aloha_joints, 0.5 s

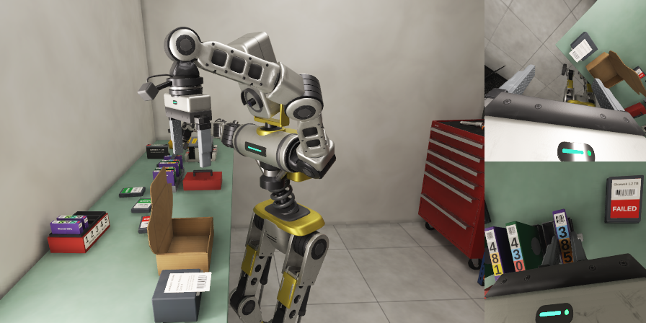R joints 106 117 -100 38 -76 66 -49, 62 -840 101, 41 -29 -87, -57 -82 0, 21. L joints 142 25 -131 49 -47 110 -165, 490 277 452, 0 0 -100, 0 -100 0, 110. Torso joints 442. Base. Camera 771 859 635, -55 -78 -30, -81 58 -3
[2.482, 0.429, -2.288, 0.860, -0.812, 1.928, -2.874, 1.00, 1.853, 2.046, -1.749, 0.667, -1.323, 1.148, -0.857, 0.19, 0.442, 0.000, 0.000, 0.000]

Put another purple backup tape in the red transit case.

[2.481, 0.427, -2.288, 0.856, -0.812, 1.930, -2.876, 1.00, 1.587, 2.033, -1.362, 0.695, -1.390, 1.323, -0.771, 0.11, 0.442, 0.000, 0.000, 0.000]
